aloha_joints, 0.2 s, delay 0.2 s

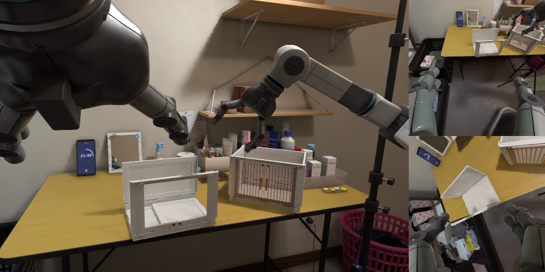R joints -10 88 58 117 -93 83 7, 563 -408 277, 60 2 -80, -76 -32 -57, 99, tips 0 -59 146, 12 57 147, -12 57 147. L joints 89 56 -30 124 -85 79 -77, 503 105 364, 49 -64 -59, -79 -62 2, 126, tips 0 75 145, 12 -74 147, -12 -74 147. Torso joints 112. Camera 304 286 418, 44 -88 -20, -89 -45 2
[1.553, 0.986, -0.527, 2.170, -1.492, 1.373, -1.336, 1.00, 0.000, 0.075, 0.145, 0.012, -0.074, 0.147, -0.012, -0.074, 0.147, -0.181, 1.537, 1.016, 2.034, -1.626, 1.452, 0.114, 0.78, 0.000, -0.059, 0.146, 0.012, 0.057, 0.147, -0.012, 0.057, 0.147, 0.112]

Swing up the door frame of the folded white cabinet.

done
